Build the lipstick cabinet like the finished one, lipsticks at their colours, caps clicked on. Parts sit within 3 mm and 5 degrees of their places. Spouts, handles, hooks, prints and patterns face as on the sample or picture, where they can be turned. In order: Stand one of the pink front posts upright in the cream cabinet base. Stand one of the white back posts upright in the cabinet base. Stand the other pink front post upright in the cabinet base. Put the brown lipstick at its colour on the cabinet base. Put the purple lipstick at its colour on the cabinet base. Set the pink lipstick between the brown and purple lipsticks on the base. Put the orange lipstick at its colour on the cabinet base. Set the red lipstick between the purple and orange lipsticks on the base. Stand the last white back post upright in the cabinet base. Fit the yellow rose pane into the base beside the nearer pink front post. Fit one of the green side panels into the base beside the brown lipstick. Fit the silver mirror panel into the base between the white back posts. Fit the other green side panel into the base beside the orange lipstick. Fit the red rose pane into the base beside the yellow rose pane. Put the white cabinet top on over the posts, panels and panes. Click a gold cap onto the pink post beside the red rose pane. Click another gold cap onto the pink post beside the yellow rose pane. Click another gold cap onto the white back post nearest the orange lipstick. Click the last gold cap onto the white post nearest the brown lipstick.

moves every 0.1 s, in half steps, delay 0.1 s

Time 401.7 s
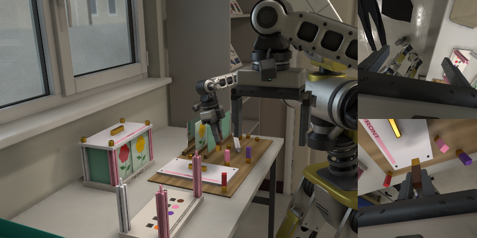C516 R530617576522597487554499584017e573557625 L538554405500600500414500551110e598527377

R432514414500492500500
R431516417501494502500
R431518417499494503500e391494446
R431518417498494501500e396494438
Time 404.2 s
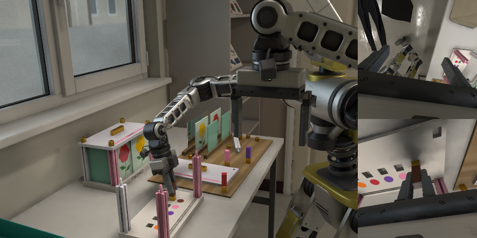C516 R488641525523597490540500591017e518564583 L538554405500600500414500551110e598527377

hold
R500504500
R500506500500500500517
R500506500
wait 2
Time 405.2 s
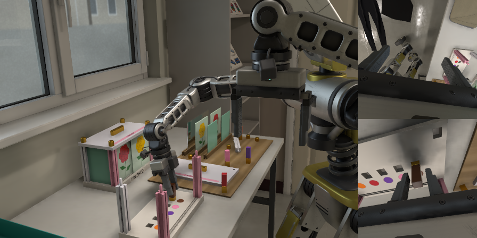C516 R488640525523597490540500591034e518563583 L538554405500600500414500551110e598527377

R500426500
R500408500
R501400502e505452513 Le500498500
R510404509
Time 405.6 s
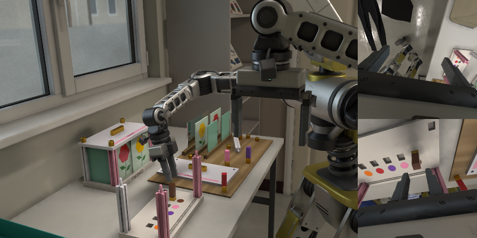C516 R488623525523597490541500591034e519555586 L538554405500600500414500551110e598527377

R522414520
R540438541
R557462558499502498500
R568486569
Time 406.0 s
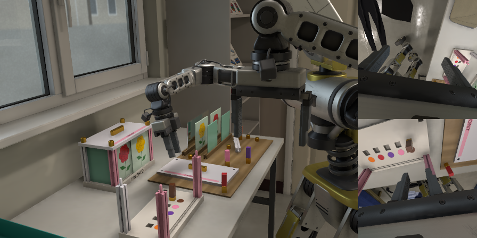C516 R494607531523597490541500591034e526550597 L538554405500600500414500551110e598527377

R571502572
R574512573
R574516573500502500500
R574518573
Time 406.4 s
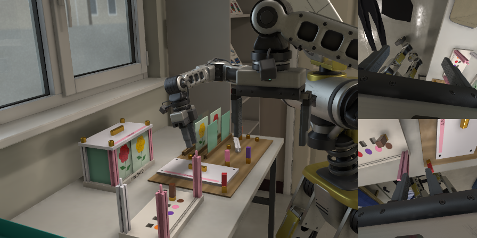C516 R510607547523597489542500591034e542552613 L538554405500600500414500551110e598527377

R574518573
R574518573
R572520574501502497500
R571522572
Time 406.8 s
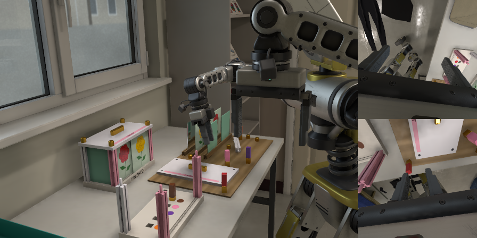C516 R527611562523597489543501591034e565556624 L538554405500600500414500551110e598527377

R573524571e621520522
R573524571e626520513
R571524572500502500500e625514499
R572526574e626506488
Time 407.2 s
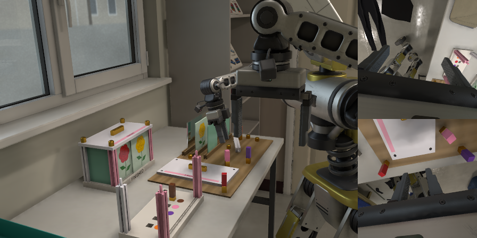C516 R543616578523597488543500590034e592560626 L538554405500600500414500551110e598527377

R571528572e618500478
R570528570e608500469
R569530571502502499500
R564532564
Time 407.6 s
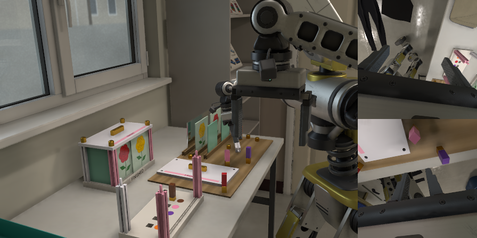C516 R558622594523597488544500590034e617559619 L538554405500600500414500551110e598527377

R553532553
R534530534e529476485
R518524519e505478496
R507512506e498486501
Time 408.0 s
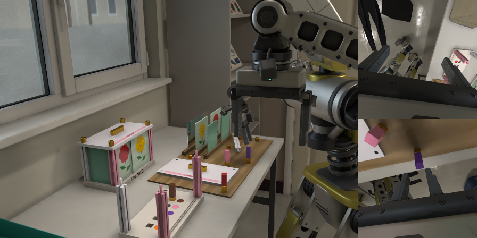C516 R568628603523597488545500589034e624556615 L538554405500600500414500551110e598527377

hold
R500500500
hold
R500502500
R500508500500502500500
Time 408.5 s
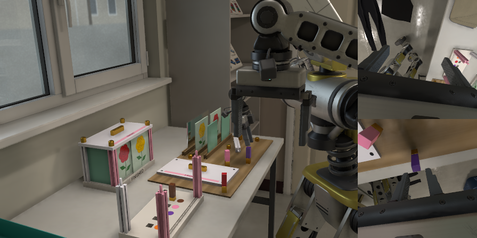C516 R569630604523597489545500589034e624554615 L538554405500600500414500551110e598527377

R499520498500504500500e488488507
R499538498500504500500e477484513
R500550500500504500500
R500544500
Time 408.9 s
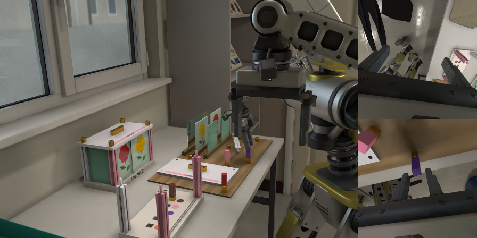C516 R569636604523597488547500588034e620553618 L538554405500600500414500551110e598527377

R500528500
R500514500
hold
hold
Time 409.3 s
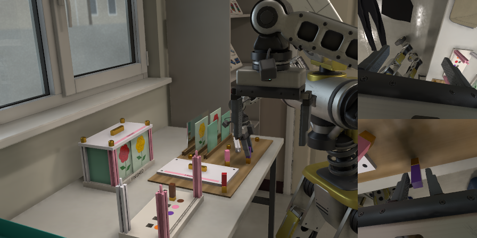C516 R569642604523597488548500588034e619554619 L538554405500600500414500551110e598527377

R500498500500500500466
hold
R500500500
hold
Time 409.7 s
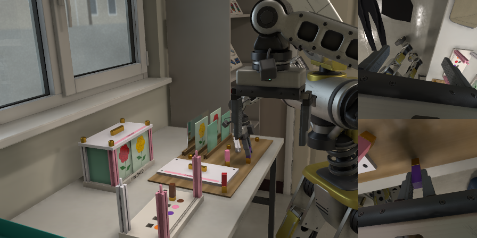C516 R569642604523597488548500588017e619553618 L538554405500600500414500551110e598527377

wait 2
R500486500
R500470500
R497448499e517492489
R491432493e516492490
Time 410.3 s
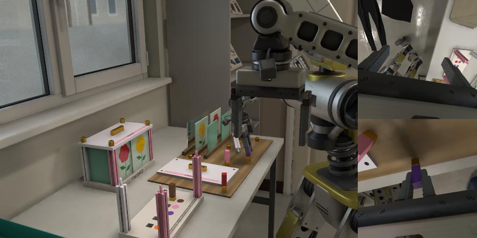C516 R569637604523597488548500588017e621552617 L538554405500600500414500551110e598527377

R470428477
R447434460497498499500
R429444445
R420454438500498500500e405518537
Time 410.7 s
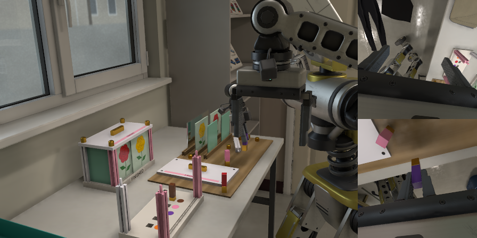C516 R560622598523597488547500588017e613551621 L538554405500600500414500551110e598527377

R416460435e390520532
R416462435e383516524
R416466435498498501500
R416468433
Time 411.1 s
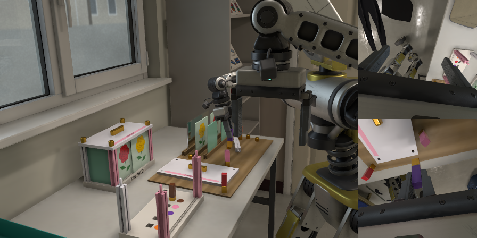C516 R542613584523597488546500589017e588555626 L538554405500600500414500551110e598527377

R419470430500498500500
R420474427
R421478424
R424482419498498501500
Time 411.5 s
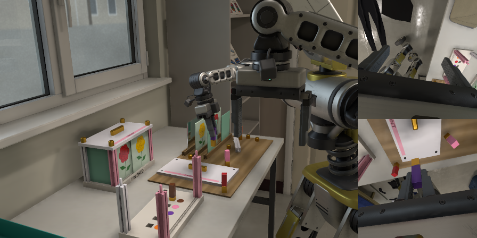C516 R524607568524597489545499589017e561555622 L538554405500600500414500551110e598527377

R427486416
R430490415500498500500
R432496412501498502500e406496434
R435500409499498503500e414494429
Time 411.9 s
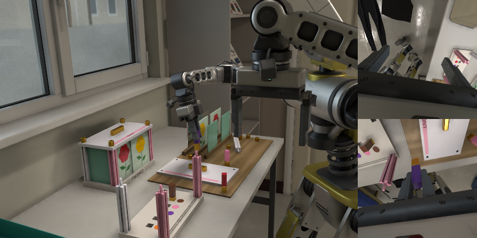C516 R508604550524596489544499590017e538555610 L538554405500600500414500551110e598527377

R437504408e421498424
R438508408500498500500e427502416
R442510406e434504411
R442514406499498503500e445504409
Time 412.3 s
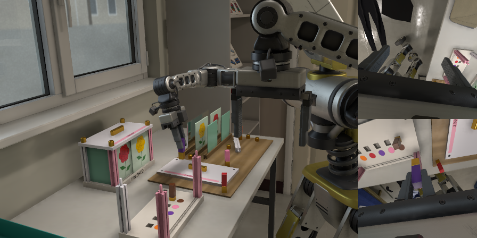C516 R494605530525596489542499591017e522555591 L538554405500600500414501551110e598527377

R444528410499498503500e453506406
R448546417e464516409 Le500500500
R459570434
R469590452499498503500
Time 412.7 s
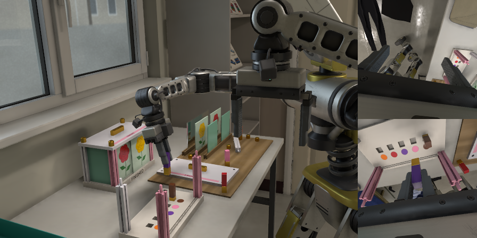C516 R484611513524596489541499591017e515557575 L538554405500600500414500551110e598527377

R481598473
R490592491
R496570499
R498544501
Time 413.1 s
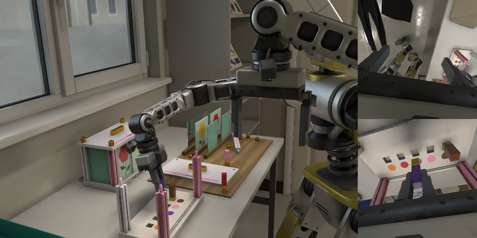C516 R479633505524597489541500591017e513568565 L538554405500600500414500551110e598527377

R499520503
hold
hold
hold
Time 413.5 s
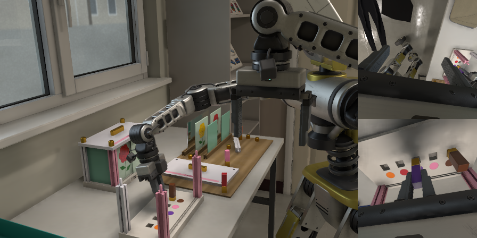C516 R479637505523597489541500591017e513569564 L538554405500600500414500551110e598527377

R502504499502500499500
R504508499
R504512499
R500514500
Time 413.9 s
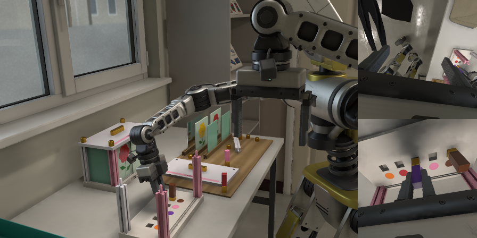C516 R480638505524597490541499591017e513570564 L538554405500600500414500551110e598527377

R500516500
R500514500
R500508500
hold
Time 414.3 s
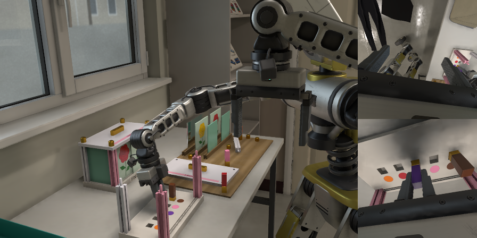C516 R480641505524597490541500591017e513571563 L538554405500600500414500551110e598527377

hold
R500502500
R500506500500500500517
R500506500
hold
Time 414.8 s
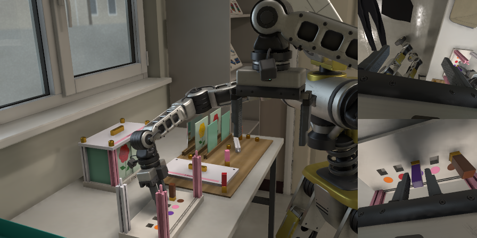C516 R480642505524597490541500591034e513571563 L538554405500600500414500551110e598527377

hold
R500498500
R500488500
R500472500
R500446500
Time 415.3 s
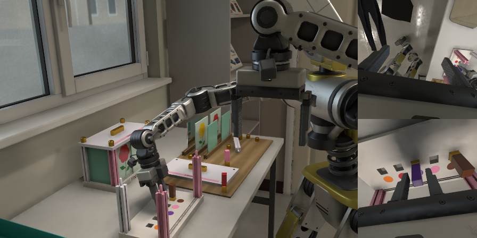C516 R480639505524597490541500591034e513570564 L538554405500600500414500551110e598527377

R500424500
R500406500
R501398504
R513402517500496500500
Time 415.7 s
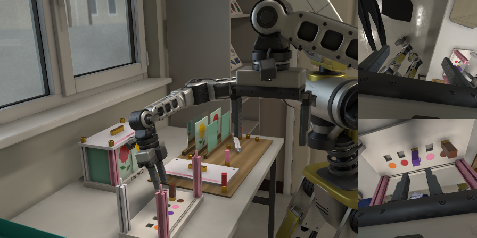C516 R480619505523597490541500591034e512561567 L538554405500600500414500551110e598527377

R526414537501492502500
R538432558499490504500
R550448571498488505500
R556464582500486506500
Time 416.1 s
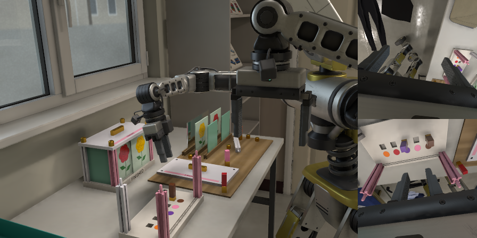C516 R488604517521597491534502594034e517554582 L538554405500600500414500551110e598527377

R559476585500484506500
R559484587500484506500
R559488587500484506500
R559494587500484506500
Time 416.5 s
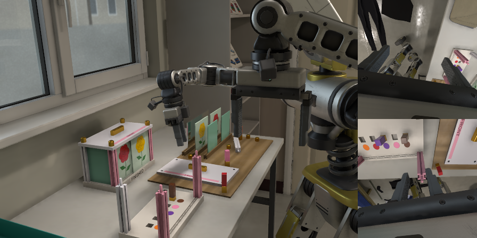C516 R501599536516599493523503597034e529553601 L538554405500600500414500551110e598527377

R559502587502484506500
R560512589502486506500
R559520587500486506500
R559526585500484506500
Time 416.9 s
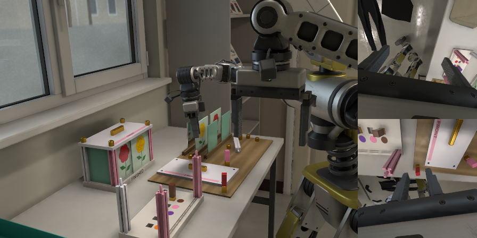C516 R514601555511599495512504599034e548555617 L538554405500600500414500551110e598527377

R556532584502484506500
R556540582502486506500
R555544580502486506500
R554548578502486506500e616502519
